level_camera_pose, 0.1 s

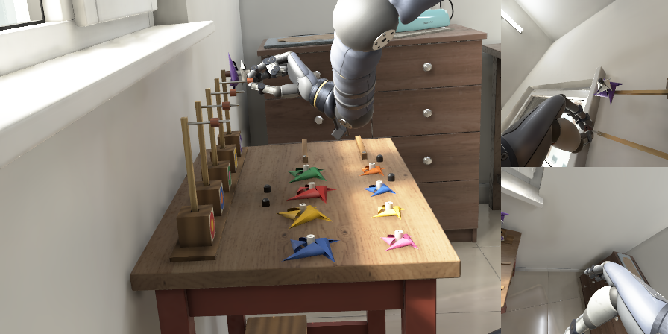R 377 -26 1610, 0 100 0, -76 0 65, 96, tips 15 -12 123, 21 106 124, 4 106 125, -13 107 122, -28 104 102. L -8 196 1272, -100 1 7, -5 67 -74, 5, tips 16 -35 124, 24 -56 126, 7 -55 125, -10 -41 59, -22 -41 54. Base. Camera 393, -2 29 96, 100 8 0
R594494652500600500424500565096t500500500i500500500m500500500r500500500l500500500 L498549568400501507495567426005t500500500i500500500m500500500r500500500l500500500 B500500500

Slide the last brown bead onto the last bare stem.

L494549568400501507495567426000t501493498i499504499m500503499
